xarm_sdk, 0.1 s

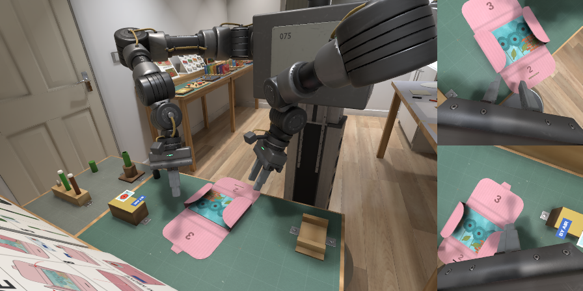R 544 -193 879, 28 26 -92, 70 -71 1, 0. L 377 -37 866, 30 -29 -91, -70 -71 -1, 38. Camera 839 213 1265, -69 -56 -46, -59 80 -8
right.set_servo_cartesian([543.5, -193.2, 879.4, 179.2, -22.4, 44.9])
right.set_gripper_position(0)
left.set_servo_cartesian([377.2, -36.7, 866.4, -179.6, -24.9, -44.9])
left.set_gripper_position(294)

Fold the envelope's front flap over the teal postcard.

right.set_servo_cartesian([549.0, -155.1, 877.9, 179.2, -21.8, 54.9])
right.set_gripper_position(2)
left.set_servo_cartesian([344.2, -60.6, 863.3, -180.2, -25.0, -55.2])
